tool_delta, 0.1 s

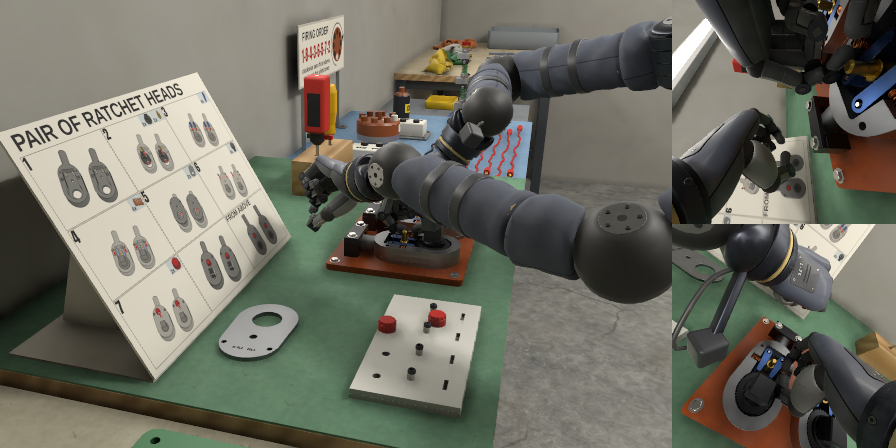R 112 392 943, -2 99 -14, -98 1 22, 0, tips 18 36 106, 19 54 107, 7 43 66, -10 41 58, -21 40 53. L -44 361 948, -70 69 21, -3 26 -97, 5, tips 18 -33 106, 18 -62 108, 7 -44 74, -10 -40 66, -22 -39 59. Base. Camera 422, 0 37 93, 100 0 0

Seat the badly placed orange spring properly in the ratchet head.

R501499499t501502499i501496498m500501498r500500500l500501499 L500500500500500500501t500501500i500500500m500500500r500500500l500500500 B500500500
